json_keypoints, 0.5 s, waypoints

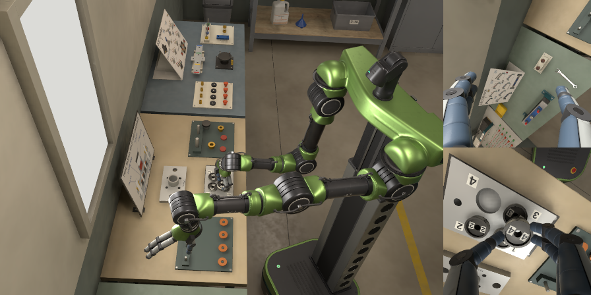R 457 -346 931, 0 1 -100, -19 98 1, 41, tips 0 -29 144, 12 29 146, -12 29 146. L 845 160 1351, 49 -4 -87, -87 -1 -49, 126, tips 0 75 145, 12 -74 147, -12 -74 147. Base. Camera 972 828 2561, -27 -63 -73, -93 35 4
{"right": {"points": [456.8, -346.4, 1051.4, 462.8, -375.4, 931.3, 451.3, -315.9, 931.6], "thumb": [0.0, -29.0, 144.3], "index": [11.5, 28.6, 146.3], "middle": [-11.5, 28.9, 146.2]}, "left": {"points": [786.2, 163.8, 1455.8, 781.8, 158.9, 1315.5, 908.9, 160.2, 1387.5], "thumb": [0.0, 75.2, 145.4], "index": [11.5, -74.1, 146.5], "middle": [-11.5, -74.1, 146.5]}, "base": [0.0, 0.0, 0.000]}

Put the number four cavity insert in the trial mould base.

{"right": {"points": [414.0, -409.5, 1034.2, 417.7, -432.3, 914.2, 409.3, -387.3, 914.1], "thumb": [0.0, -5.7, 136.6], "index": [11.5, 8.8, 140.4], "middle": [-11.5, 9.2, 140.3]}, "left": {"points": [786.3, 163.9, 1455.8, 781.7, 159.1, 1315.5, 908.9, 160.3, 1387.4]}}
